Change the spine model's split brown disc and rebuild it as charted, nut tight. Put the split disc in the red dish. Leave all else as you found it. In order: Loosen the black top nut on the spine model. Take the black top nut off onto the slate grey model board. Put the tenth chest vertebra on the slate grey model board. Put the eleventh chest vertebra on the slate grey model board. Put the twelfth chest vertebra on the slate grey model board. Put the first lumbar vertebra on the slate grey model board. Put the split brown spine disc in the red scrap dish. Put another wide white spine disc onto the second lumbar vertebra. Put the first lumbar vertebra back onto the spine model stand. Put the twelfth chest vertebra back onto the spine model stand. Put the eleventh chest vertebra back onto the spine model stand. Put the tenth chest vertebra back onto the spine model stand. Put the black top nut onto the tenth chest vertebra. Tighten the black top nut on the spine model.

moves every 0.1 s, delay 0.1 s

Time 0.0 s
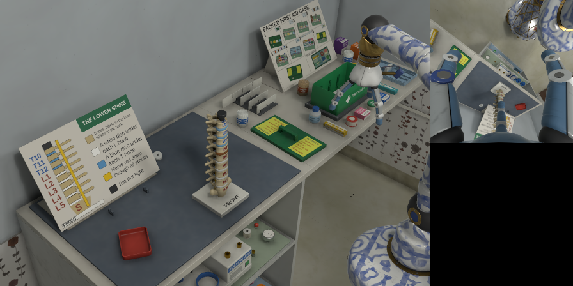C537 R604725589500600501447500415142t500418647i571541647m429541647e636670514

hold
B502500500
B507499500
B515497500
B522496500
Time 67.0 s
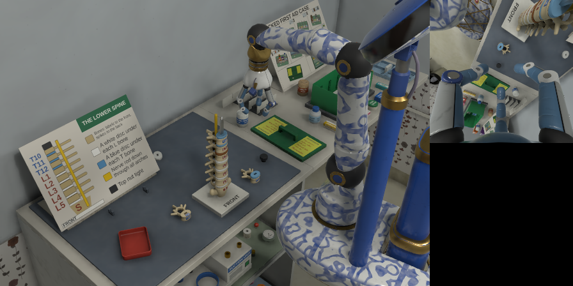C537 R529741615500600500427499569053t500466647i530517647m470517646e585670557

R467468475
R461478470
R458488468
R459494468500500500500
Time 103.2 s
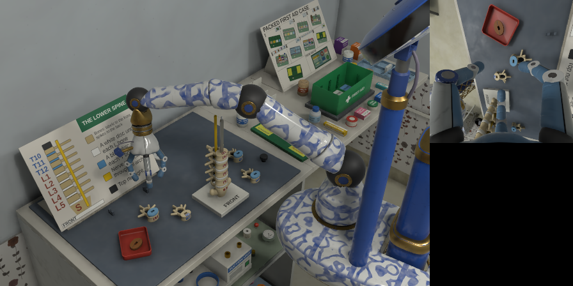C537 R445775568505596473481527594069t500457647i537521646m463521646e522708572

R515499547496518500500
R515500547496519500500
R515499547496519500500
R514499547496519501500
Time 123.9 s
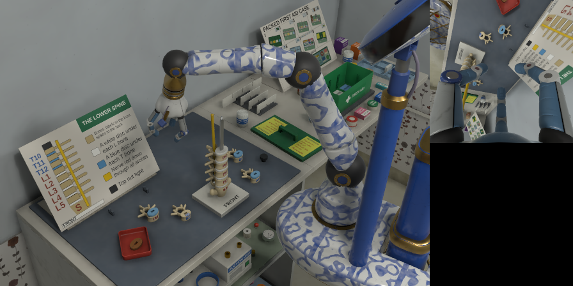C537 R460737574485598515429479567056t500464647i531518647m469518647e553678562

R471547490496500497500
R477550493496499497500
R483553495496499497500
R489554497496500497500
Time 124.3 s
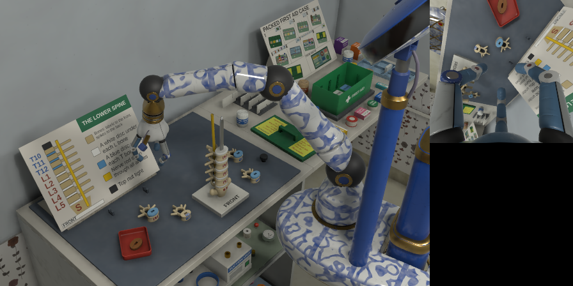C537 R449757569491599509428487568057t500464647i531518647m468518647e537689564

R493555498496500497500
R497556500497500498500e485519511
R499556501497500498500
R500556501497500498500
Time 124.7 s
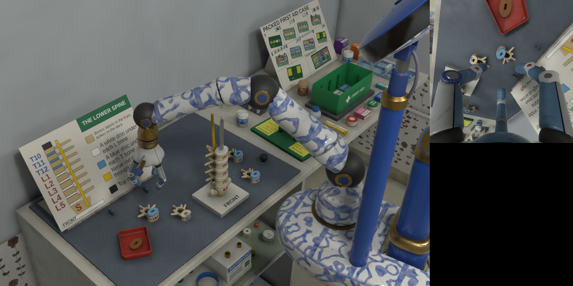C537 R446781569496600505427494569057t500464647i531518647m468518647e529698567

R500554501497500497500
R500545501497500498500
R500533501498500499500
R500517500
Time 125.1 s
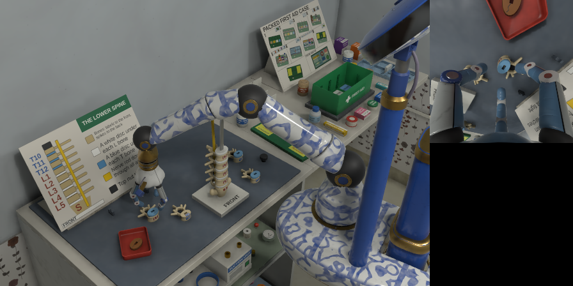C537 R446802569500600500427500569057t500464647i531518647m468518647e522708570

hold
hold
hold
hold
hold
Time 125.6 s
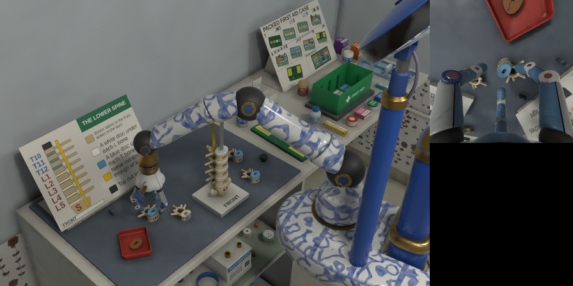C537 R446805569500600500427500569057t500464647i531518647m468518647e521710570

R500508501500499500500
R501516502
R501519501
R501517500
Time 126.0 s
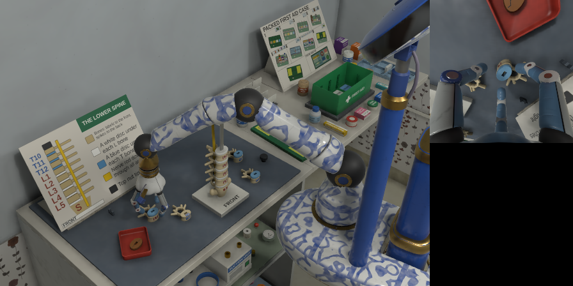C537 R446808569500600500427500568057t500464647i531518647m468518647e520711570

R500514500
R500512501
R500507500
hold
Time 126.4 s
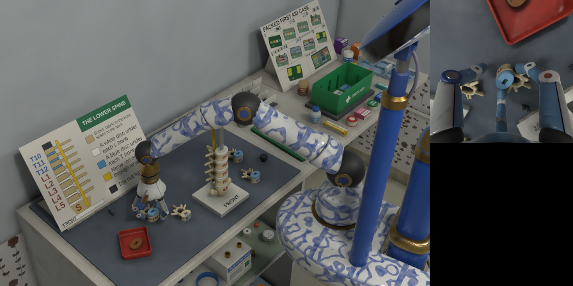C537 R446815569500600500427500568057t500464647i531518647m468518647e518714571

R501500500
Rt500504500i497498500m503498500
Rt500506500i495497500m504497500
Rt500506500m505497500
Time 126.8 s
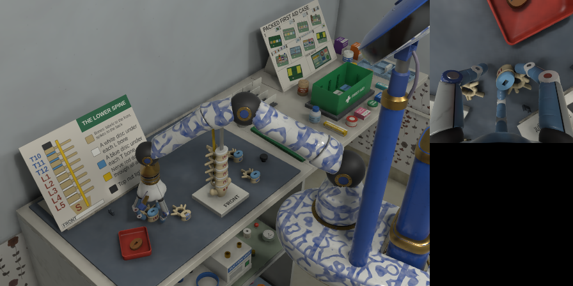C537 R446815569500600500427500568053t500466647i530517647m470518647e518714571

Rt500506500i495497500m505497500
Rt500506500i495497500m505497500
Rt500506500i499500500m500500499
Rt500506499m500501499
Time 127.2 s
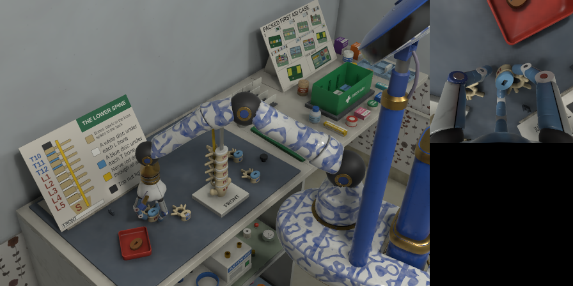C537 R446815569500600500427500568042t500474647i527515647m473515647e518714571

R500500500t500506499
Rt500505500
Rt500504500
Rt500504500i500500499m500500501
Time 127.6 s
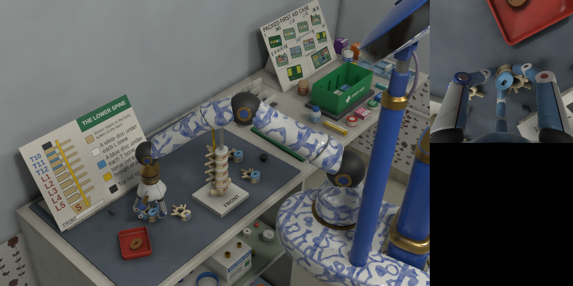C537 R446815569500600500427500568039t500481646i527516647m472516646e518714571

Rt500505500m500500501
Rt500504500m499500500
Rt500500499i499499500m502499499
Rt500502498i494496498m506496498
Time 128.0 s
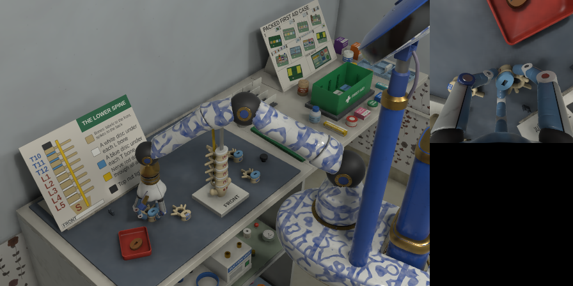C537 R446815569500600500427500568037t500485647i527516647m472516647e518714571

Rt500505497i490494497m510495497
Ri492495497
hold
Ri492497497
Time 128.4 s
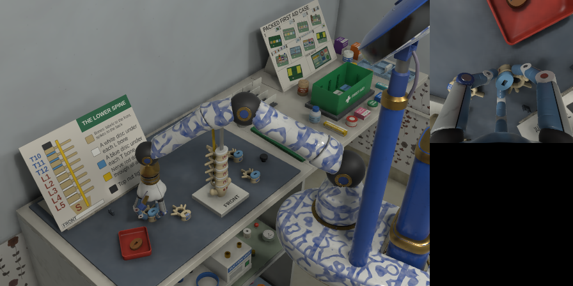C537 R446815569500600500427500568034t500485646i526514646m474515646e518714571

Rm508495497
Ri491497497
Rt500506498
Rm509495497
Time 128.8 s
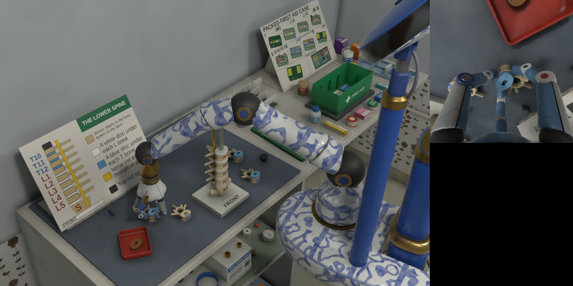C537 R446815569500600500427500568034t500485646i526514646m474514646e518714571

R500497500i491495498
R500486500i491495497m510495497
R500472500500499500500t500506497
R500457500499498499500i490495497
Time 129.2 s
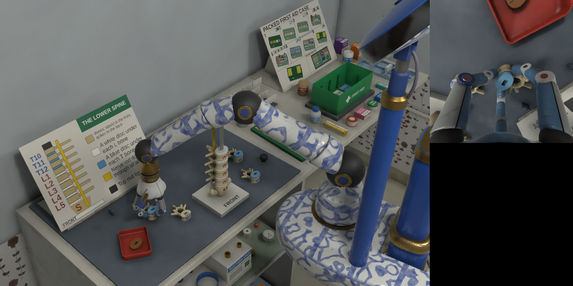C537 R446811569500600500427500568034t500485646i526514646m474515646e519713571

R500448501499496499500
R500444501499495499500t500507497i489494496m511494496
R500444500499495498500
R500444500499495498500
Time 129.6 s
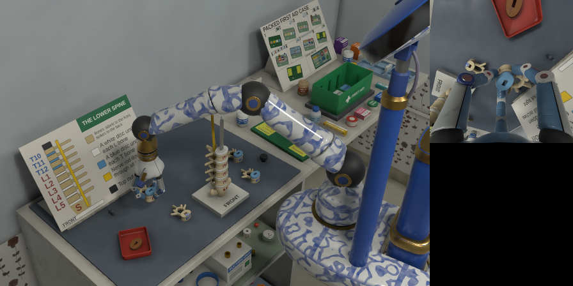C537 R446790570500600499423501564033t500486646i526514646m474515646e524705570

R500444500499495498500
R502444501499495498500
R504444502499495498500
R509445504499494497500
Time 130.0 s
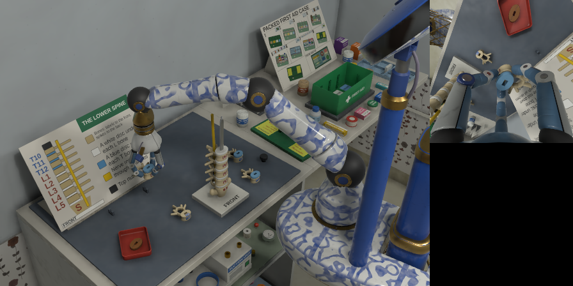C537 R447766570503600498419503558033t500486646i526514646m474515646e526702569

R514447506499494497500
R520449509498494498500
R526452512498494498500
R533457514499493497500
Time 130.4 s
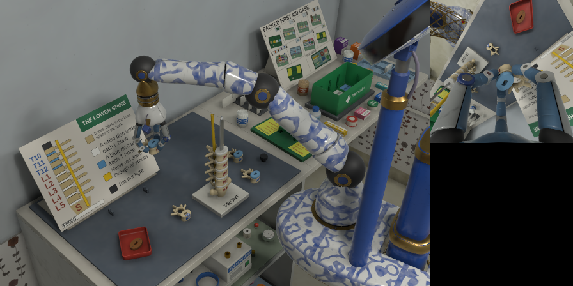C537 R454744573505600496414506551033t500486646i526514646m474515646e529698568

R538463516499493497500
R543469518499493497500e534474510
R548475521499494497500
R550483522499494497500
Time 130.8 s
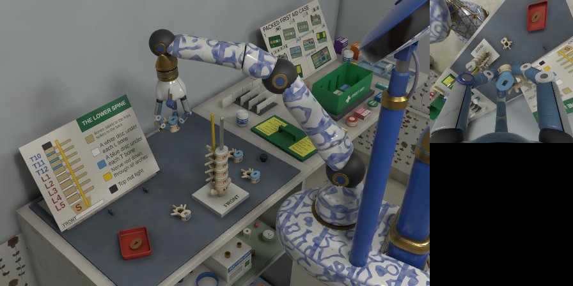C537 R470729580508600496410510542033t500486646i526514646m474515646e540688571

R551488521499495497500
R551493521499495498500
R550496521499495498500
R542499518500496498500i489495496m510493496
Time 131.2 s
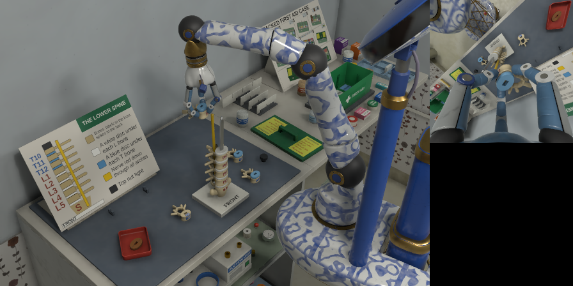C537 R491725589511599495407512535033t500486646i526514646m474515646e559678571

R531500513500498498500
R517500507500499498500
hold
hold
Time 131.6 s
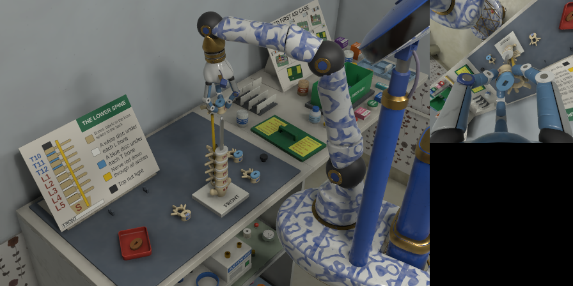C537 R502725594513599495406514532033t500486646i525515646m474514646e569674567

hold
R500505500
R500509500
R500510500
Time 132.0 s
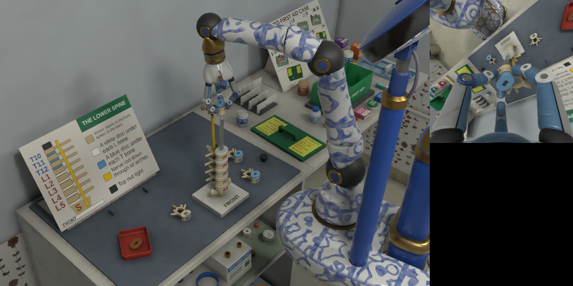C537 R502726594513599495406514532033t500486646i525515646m474514646e569674568

R501509500500501500500
R501508500
R500507500500500501500
R500506500501500502500
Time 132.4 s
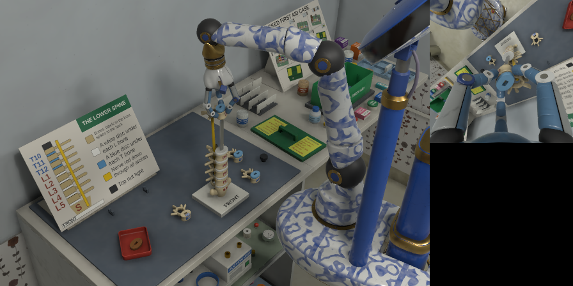C537 R502730594514599495406514532033t500486646i525515646m474514646e569673567

R501505500
R501503499500505501500
R500501500500509501500
R500500500501514501500
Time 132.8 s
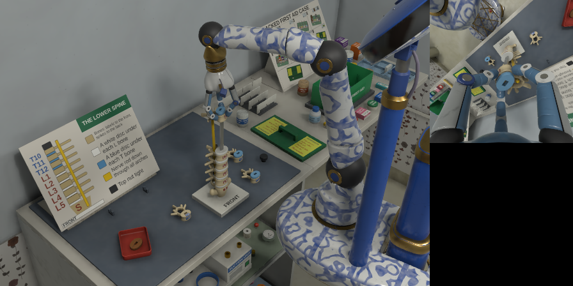C537 R502732593511599495408512537033t500486646i525515646m474514646e571673566

R500500499501517501500i490494496m512495496
R500500499501518502500
R500500499501518502500
R501500500501515501500
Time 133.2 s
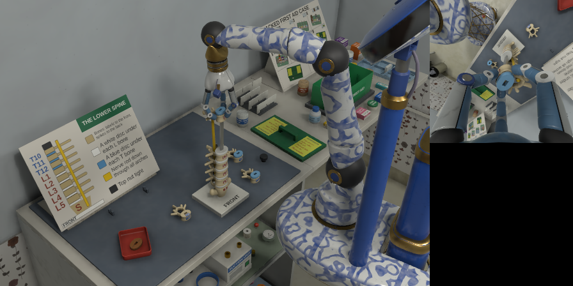C537 R502732593508600494419510558033t500486646i526514646m474515646e572672565

R500501500501511501500
R500500500500506500500
R500499499i489495496m510493496
R500500500500500500500
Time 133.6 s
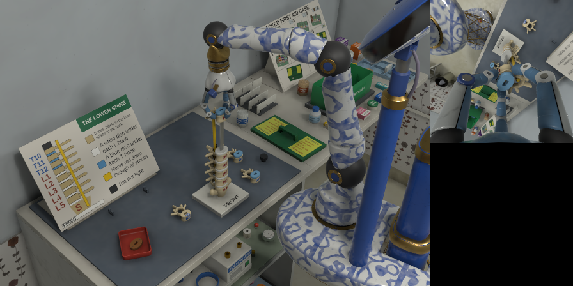C537 R502732593507600494428509569033t500486646i526514646m474515646e573672564

R500500500
Rt500506497i490495496
R500500499501500501500t500505498i492496497m509495497
R501502499502500502500t500504498m508496497
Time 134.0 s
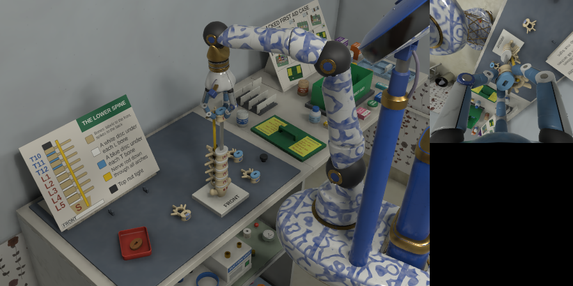C537 R502732593506600494428509569033t500485646i526514646m474514646e573672564

R501502499503500503500i493497498m507496498
R501502499503500503500t500503499i494497498
R501501499503500503500m506497498
R501502499502500503500
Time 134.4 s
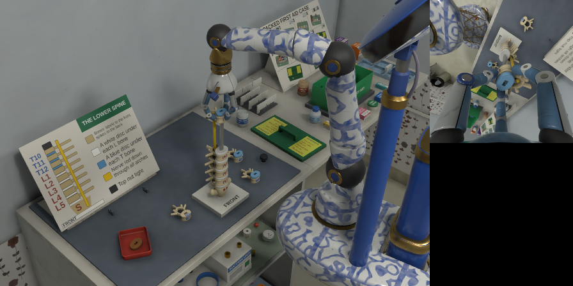C537 R502733593503600498428504569034t500485646i526515646m473514646e575671562

R501506500i495497498
R501511500501500501500
R500515500
R501517499502500502500
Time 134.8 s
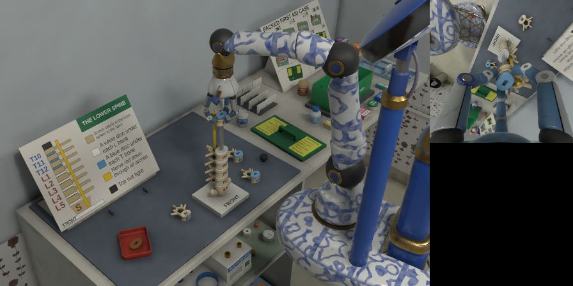C537 R502737593500600500428500569034t500485646i526514646m474515646e577671560

R502518499505500506500i495498499
R502517498510500510500
R502518498512500512500
R502521498513500514500
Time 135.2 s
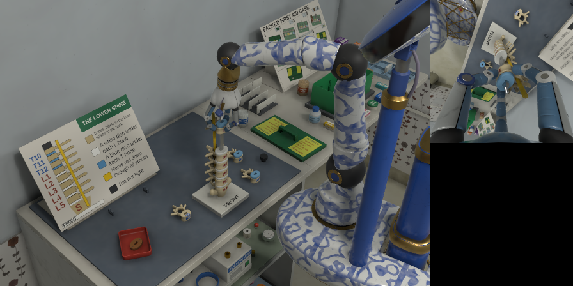C537 R503745592490599510428486568034t500485646i526515647m473515646e581670556

R502522499513500514500
R502523499512500512500i495496498m506498499
R501527499507499507500
R500529500503499503500
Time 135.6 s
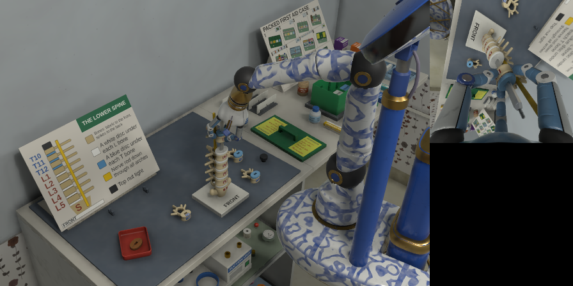C537 R503753592474593525433464565035t500485646i527516647m474515646e590669547

R500525500
R500517500t500502499i495496498m504498498
R500508500t500501500i498499500m502500500
R500503501t500499500i500501500m500501500
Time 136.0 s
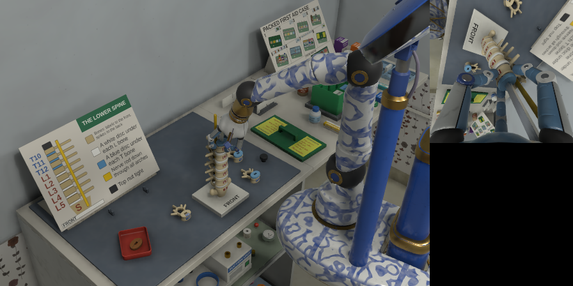C537 R503763592472592527433461563035t500485646i527516647m473515647e588669548

Rt500498500i501501500m499500500
Rt500498500i502501500m498500500
R499500500t500497500i502501500m498501500
Rt500492500i505503500m495503500
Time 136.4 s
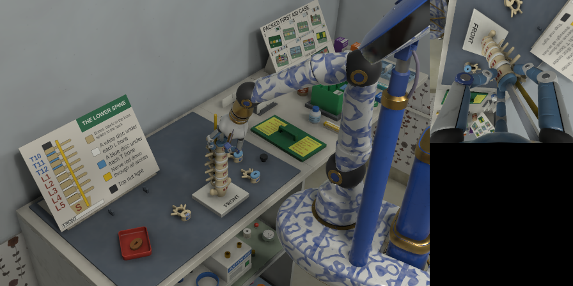C537 R503763593472592527433461563039t500483646i528517647m472516647e588669548

Rt500482501i509505500m491506500
Rt500483501
Rt500488500i504502499m497502499
Ri500499500m501500500
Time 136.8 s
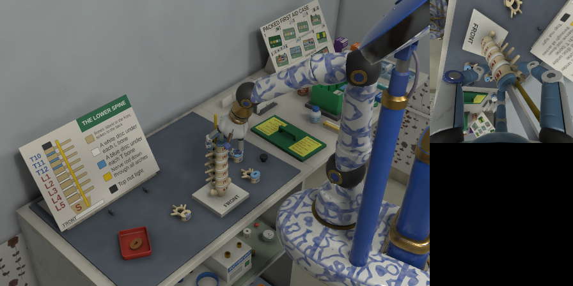C537 R503763592472592527433461563063t500466647i537521647m464521647e588669549

Ri497498500m503498500
Ri496498500m503498500
Ri497498500
hold
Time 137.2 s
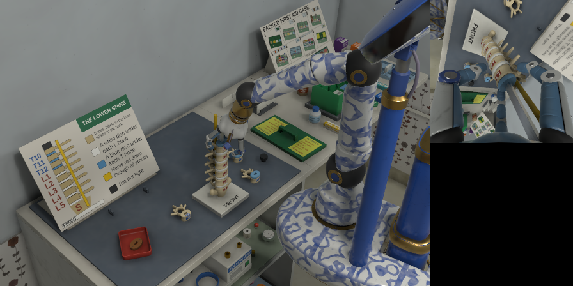C537 R503763592472592527433461563061t500462646i534519647m466519647e588669549

Rm501500500
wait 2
R500486500
R500470500
R501457500
R500449500
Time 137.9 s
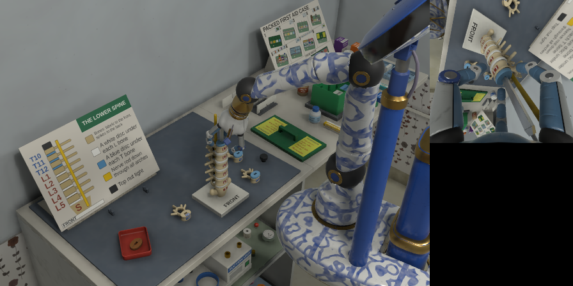C537 R503760592472592527433461563060t500462646i533519647m467519647e590669546

R499444501
R499446501
R500455501
R500467501
